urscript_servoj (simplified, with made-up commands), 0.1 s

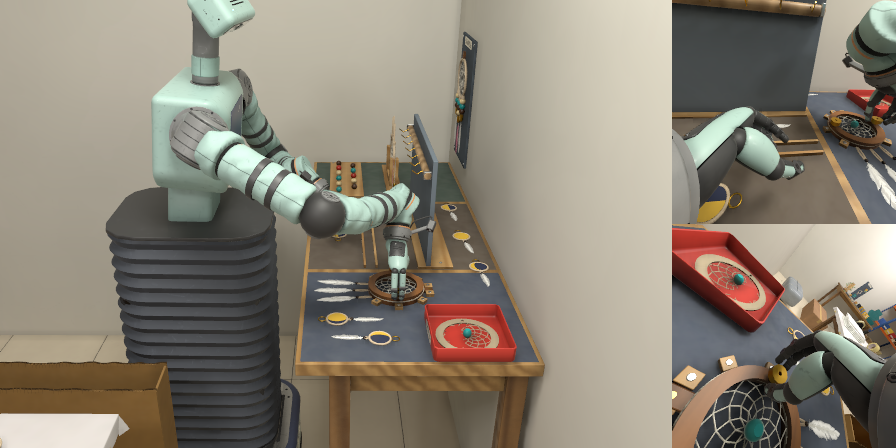R joints 64 41 -71 86 114 -147 -145, 485 -242 37, 1 0 -100, -17 -99 0, 30, tips 13 18 104, 20 61 105, 5 60 105. L joints 20 36 -56 131 13 -74 130, 367 15 79, 18 -72 -67, -97 -25 0, 20, tips 13 -17 105, 13 -62 105, 5 -36 62. Torso joints 266. Base. Camera 345 -1509 798, 0 91 -42, 100 0 0
right: servoj([1.1158, 0.7142, -1.2307, 1.4961, 1.9912, -2.5618, -2.5310])
right: rq_move(161)
right: set_thumb([0.013, 0.018, 0.104])
right: set_index([0.020, 0.061, 0.105])
right: set_middle([0.005, 0.060, 0.105])
left: servoj([0.3568, 0.6338, -0.9728, 2.2950, 0.2205, -1.2902, 2.2744])
left: rq_move(193)
left: set_thumb([0.013, -0.017, 0.105])
left: set_index([0.013, -0.062, 0.105])
left: set_middle([0.005, -0.036, 0.062])
set_torso([0.266])
set_base([0.000, 0.000, 0.0000])

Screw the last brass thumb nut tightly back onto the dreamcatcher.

right: servoj([1.1161, 0.7142, -1.2311, 1.4952, 1.9921, -2.5615, -2.5297])
right: rq_move(193)
right: set_thumb([0.013, 0.023, 0.104])
right: set_index([0.020, 0.056, 0.105])
right: set_middle([0.005, 0.055, 0.106])
left: rq_move(192)
left: set_index([0.012, -0.062, 0.105])
